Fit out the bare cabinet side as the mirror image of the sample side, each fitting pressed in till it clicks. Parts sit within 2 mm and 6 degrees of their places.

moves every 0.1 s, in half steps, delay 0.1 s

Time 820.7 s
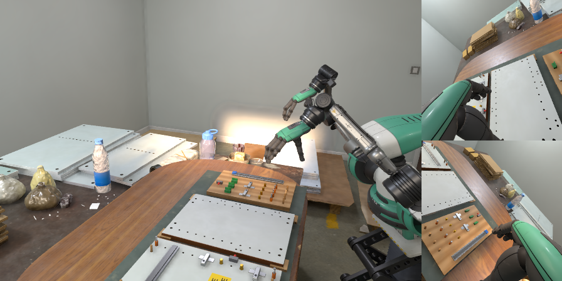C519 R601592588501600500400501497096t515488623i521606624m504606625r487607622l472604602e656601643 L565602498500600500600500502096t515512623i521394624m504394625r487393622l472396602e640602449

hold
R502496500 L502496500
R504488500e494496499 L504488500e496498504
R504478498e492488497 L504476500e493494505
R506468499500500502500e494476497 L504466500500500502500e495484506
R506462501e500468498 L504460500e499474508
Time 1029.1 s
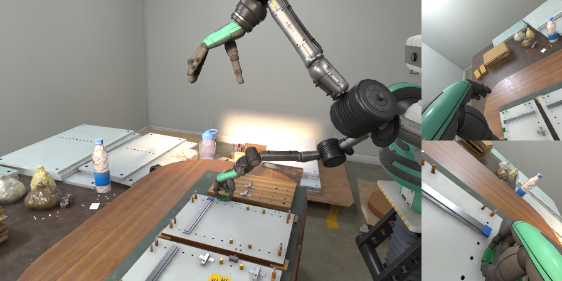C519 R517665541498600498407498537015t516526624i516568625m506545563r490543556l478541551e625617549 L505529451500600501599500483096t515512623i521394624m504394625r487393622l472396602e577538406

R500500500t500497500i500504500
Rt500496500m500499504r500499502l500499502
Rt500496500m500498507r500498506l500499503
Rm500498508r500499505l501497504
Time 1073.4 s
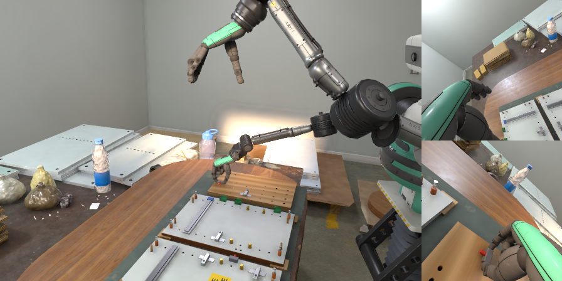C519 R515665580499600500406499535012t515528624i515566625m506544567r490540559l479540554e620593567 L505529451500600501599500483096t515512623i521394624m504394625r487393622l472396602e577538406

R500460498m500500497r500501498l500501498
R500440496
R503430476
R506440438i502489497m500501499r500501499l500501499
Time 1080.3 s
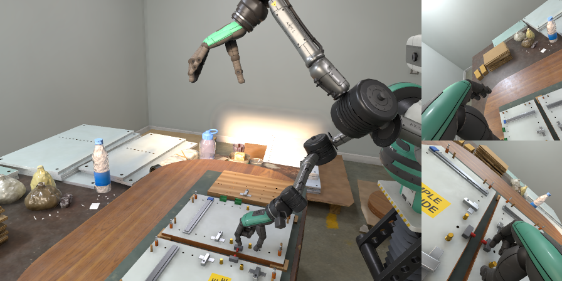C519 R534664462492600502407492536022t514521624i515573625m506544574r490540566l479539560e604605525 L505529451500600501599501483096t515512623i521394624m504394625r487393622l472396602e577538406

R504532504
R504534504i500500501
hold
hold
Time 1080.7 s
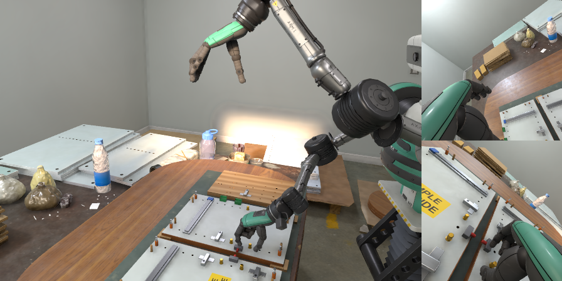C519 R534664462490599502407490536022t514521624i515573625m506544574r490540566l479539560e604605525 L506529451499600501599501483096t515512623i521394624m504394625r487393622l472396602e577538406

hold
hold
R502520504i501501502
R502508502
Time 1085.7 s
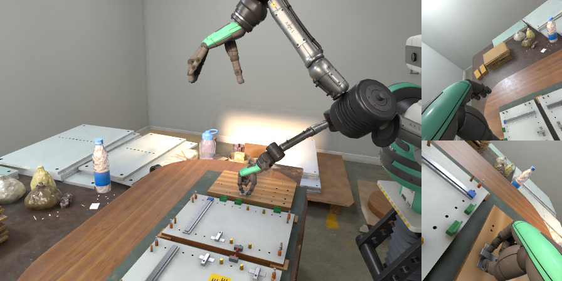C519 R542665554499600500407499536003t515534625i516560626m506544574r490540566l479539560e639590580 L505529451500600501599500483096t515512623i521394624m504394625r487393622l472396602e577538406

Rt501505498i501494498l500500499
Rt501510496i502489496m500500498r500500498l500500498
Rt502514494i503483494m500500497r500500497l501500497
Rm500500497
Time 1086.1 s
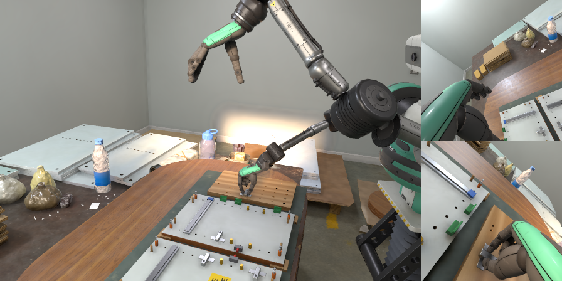C519 R542665555499600500407499536001t515535625i516559626m506544573r490540565l479539559e639590580 L505529451500600501599500483096t515512623i521394624m504394625r487393622l472396602e577538406

Rt501515495m500500497r500500497l501501497
Rm500500497r500500497
Rm500500497l500500498
Rt502515495m500500497r500500497l500500498
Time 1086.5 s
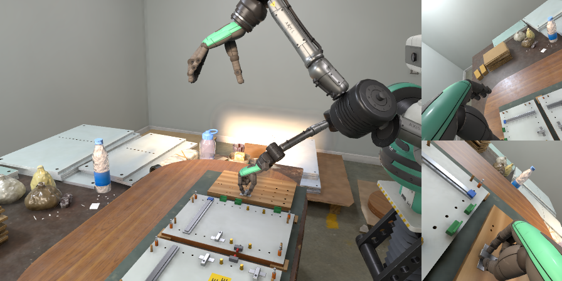C519 R542665555499600500407499536001t515535624i516558626m506544570r491540561l479540556e639590580 L505529451500600501599500483096t515512623i521394624m504394625r487393622l472396602e577538406

hold
R500498500i502486495m500500497r499501497l500501498
R500488500
R500474500m500500497l500501498
R500450498
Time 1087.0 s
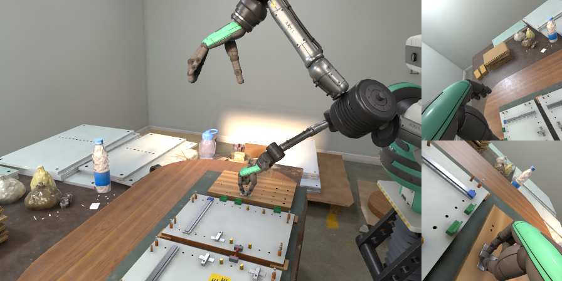C519 R542664555499600500407499536001t515535624i516558626m507544565r490541558l479541553e639589581 L505529451500600501599500483096t515512623i521394624m504394625r487393622l472396602e577538406

R501434490m500501498r500501499
R502432460
R504446424498500500500
R505460398r500502499l500501499e464506482
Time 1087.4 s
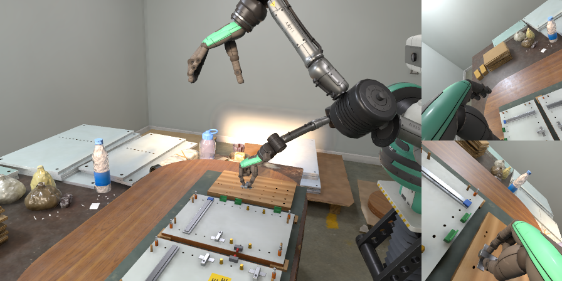C519 R543652549499600500407499535002t515535624i516558626m507545563r490542557l478541551e638586581 L505529451500600501599500483096t515512623i521394624m504394625r487393622l472396602e577538406

R506472390e454512475
R506480388500500498500e447518466
R506484388e446522462
R506488388e443524454
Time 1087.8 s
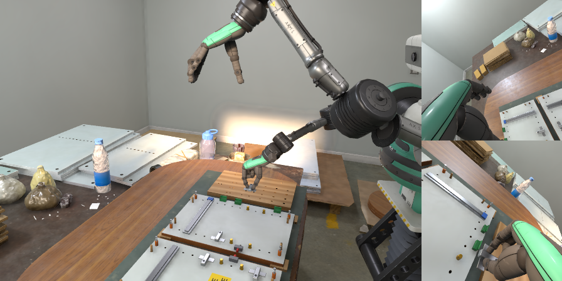C519 R544647528500600500407500536002t515535624i516558626m507545563r490543556l478542551e629590575 L505530451500600501599500483096t515512623i521394624m504394625r487393622l472396602e577538406

R506492388e443526448
R506494386e444526442
R506500386t503516495e444524436
R508506388e447526430
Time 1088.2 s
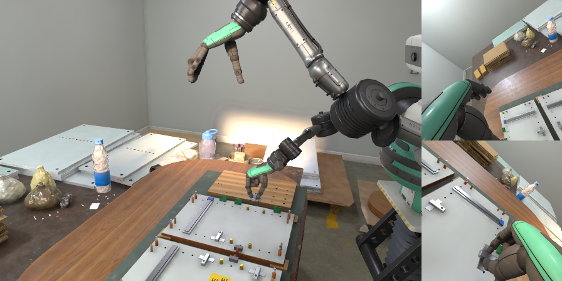C519 R545645505500600500407500536002t515535624i516558626m507545563r490543556l478542551e617595564 L505529451500600501599500483096t515512623i521394624m504394625r487393622l472396602e577538406

R508510388498500500500e450526422
R508514388e454524419
R508516388e459522413
R507520392e465520410
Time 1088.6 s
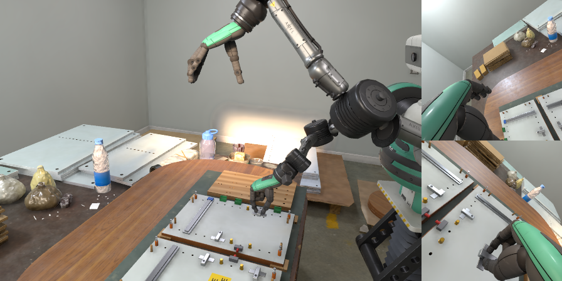C519 R546647486500600499407501536002t516535624i516559626m507545563r490543556l478542551e610599552 L505530451500600501599500483096t515512623i521394624m504394625r487393622l472396602e577538406

R507530398e473520413
R504544426
R505556456
R502550484
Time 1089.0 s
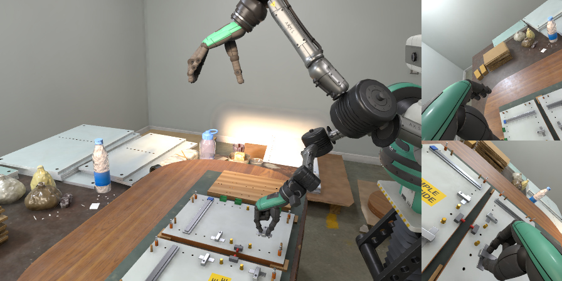C519 R547655465501600500407501536002t516535624i516559626m507545563r490543556l478542551e605604534 L505530450500600501599500483096t515512623i521394624m504394625r487393622l472396602e577538406

R502536496
R500518502
hold
hold
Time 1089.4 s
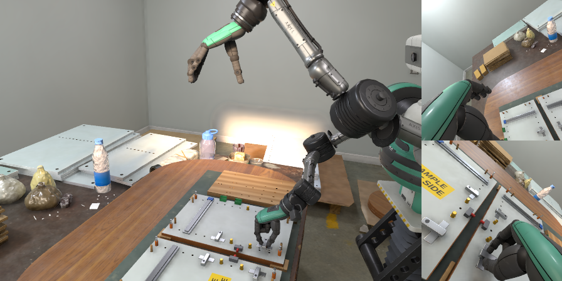C519 R547662464500600499407501536002t516535624i516559626m507545563r490543556l478542551e606606533 L505529451500600501599500483096t515512623i521394624m504394625r487393622l472396602e577538406

hold
R502504500502502502500
R504508502502504504500
R504508500502504502500
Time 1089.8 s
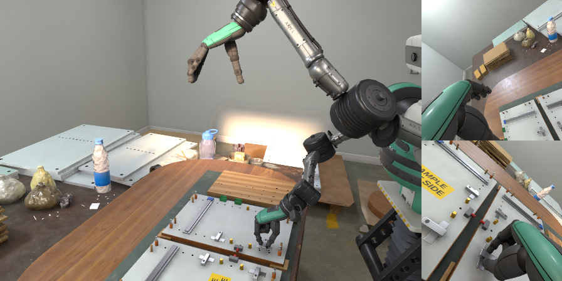C519 R548662464500600500407500536002t516535624i516559626m507545563r490543556l478542551e606606532 L505529451500600501599500483096t515512623i521394624m504394625r487393622l472396602e577538406

R502506500
R502506500
R502510502
R500510502
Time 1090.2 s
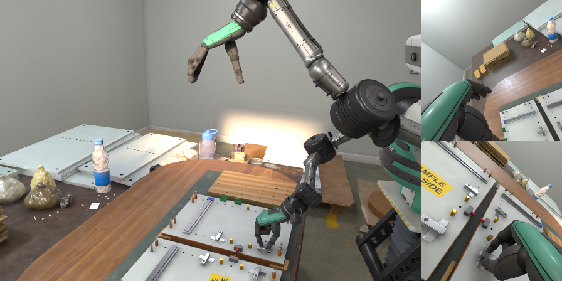C519 R548664464499600500407499538002t516535624i516559626m507545563r490543556l478542551e606607532 L505529451500600501599500483096t515512623i521394624m504394625r487393622l472396602e577538406

R500508500
R500504500
hold
R500500500
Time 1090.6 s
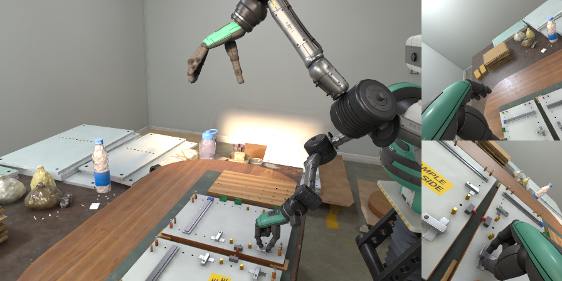C519 R548665464499600500407499538002t516535624i516559626m507545563r490543556l478542551e607607532 L505529451500600501599500483096t515512623i521394624m504394625r487393622l472396602e577538406

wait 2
R502506500
R502512502
R502518502
R504524504
R504528504
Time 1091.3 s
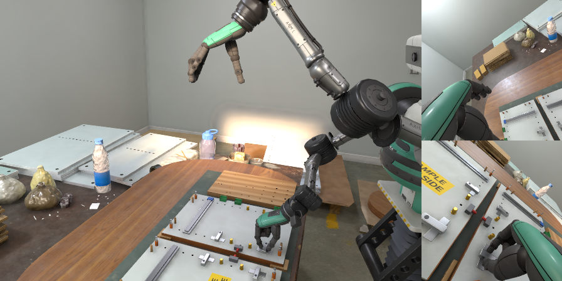C519 R548666464498600500407498538001t516535624i516559626m507545563r490543556l478542551e607608532 L505529451500600501599501483096t515512623i521394624m504394625r487393622l472396602e577538406

R503532506t501514495i502485494
hold
R503534506
hold
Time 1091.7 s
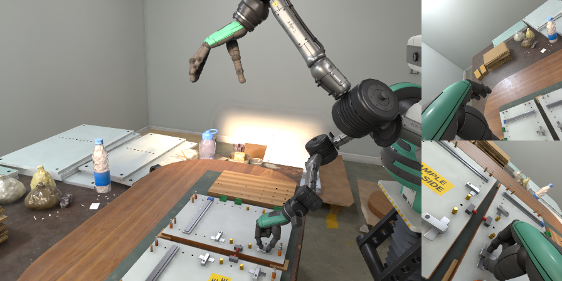C519 R548666464498600499407498537001t515536624i516559625m507545563r490543556l478542551e607608532 L506529451499600501599501483096t515512623i521394624m504394625r487393622l472396602e577538406

hold
R502522504e498498498
R500510502
R500502500
R500496500t501511497i502488497
R500494500t500504499i500496499
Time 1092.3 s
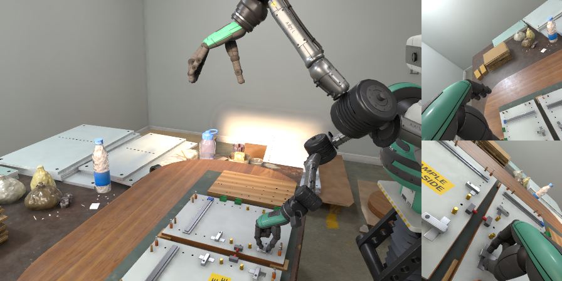C519 R548666464499600500407499538002t515535624i516559625m507545563r490543556l478542551e606607532 L504530451500600501599500483096t515512623i521394624m504394625r487393622l472396602e577538406

Rt500500499i500501500
Rt500499500i500502500
Rt500499500i500502500
Rt500498500i499502500
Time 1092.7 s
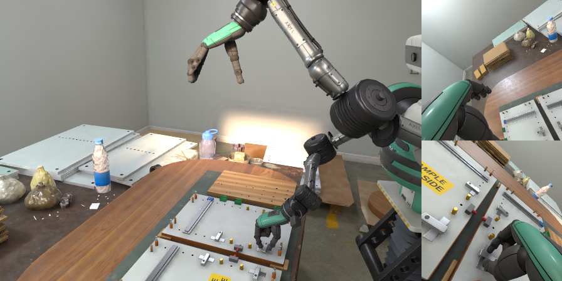C519 R548665464499600500407499538004t515533624i516561626m507545563r490543556l478542551e606607532 L505529451500600501599500483096t515512623i521394624m504394625r487393622l472396602e577538406

Rt500495500i499505500m500500502r500499501l500499501
Rt500495500r500499502l501497503
Rm500499507r500498506l501498505
Rt500498500m500499504r500499504l500499503
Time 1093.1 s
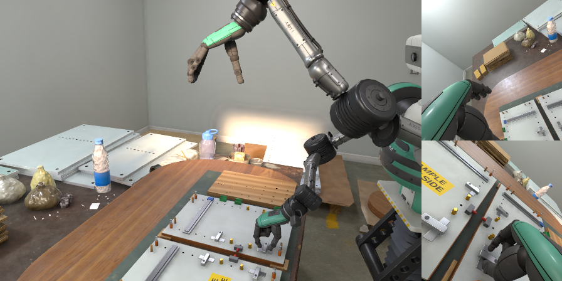C519 R548665464499600500407499538010t515530624i515565626m507545564r490542557l478541552e606607532 L505529451500600501599500483096t515512623i521394624m504394625r487393622l472396602e577538406

Rm500499507r500497504l500501504
Rm500500505r500499505l500499504
Rm499500505l501499504
R500496500
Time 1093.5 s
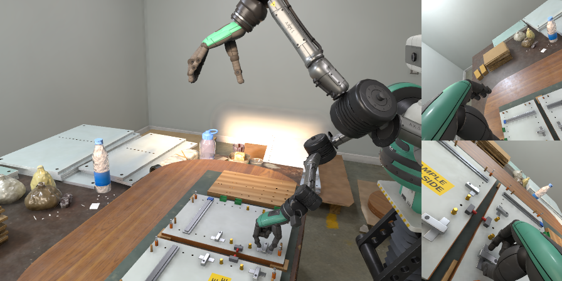C519 R548665464499600500407499538012t515528624i515566626m507543572r490539563l478540557e606607532 L505529451500600501599500483096t515512623i521394624m504394625r487393622l472396602e577538406

R500490500t500497500i500502499
R500478500t500492500i500508499r500500501
R500466500t500487501i500513500
R500444500t500485500i499516500
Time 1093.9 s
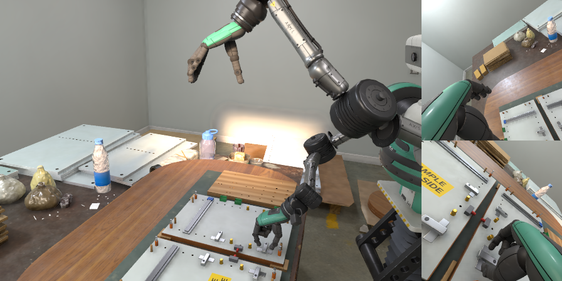C519 R548663464499600500407499538016t515525624i515569625m506544574r490540566l479539559e606606532 L505529451500600501599500483096t515512623i521394624m504394625r487393622l472396602e577538406

R500422500t500489500
R501408506500492500500i500505500e484464522
R502406516500482498500e486458537
R506420539500472498500e499460564
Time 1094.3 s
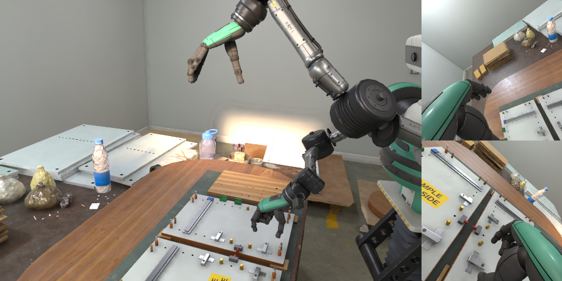C519 R548649464499600500407499536038t515510624i515584625m506544574r490540566l479539559e604602534 L505529451500600501599500483096t515512623i521394624m504394625r487393622l472396602e577538406

R508438559500464498500
R510458575500460498500
R510470581500458498500
R512482582500460498500
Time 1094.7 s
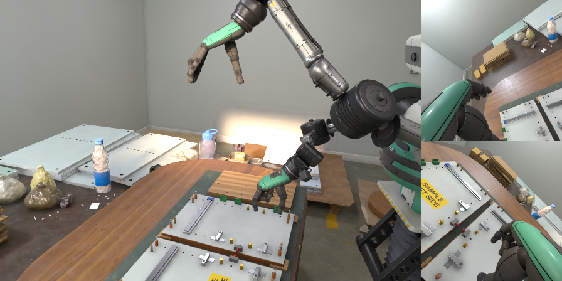C519 R550635476499600500401499510039t515510624i515584625m506544574r490540566l479539559e609594555 L505529451500600501599500483096t515512623i521394624m504394625r487393622l472396602e577538406

R510486573498464498500
R508490555498472498500
R504492537500482500500
R502496518500490500500
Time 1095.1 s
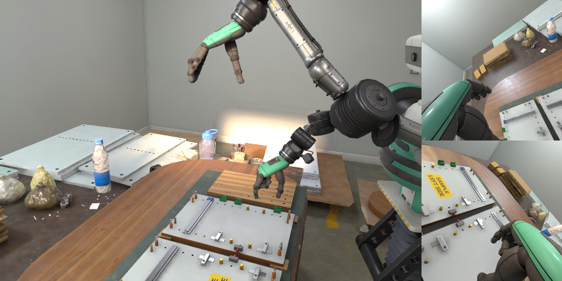C519 R552632490500600500401500487039t515510624i515584625m506544574r490540566l479539559e618590568 L505529451500600501599500483096t515512623i521394624m504394625r487393622l472396602e577538406

hold
hold
hold
hold
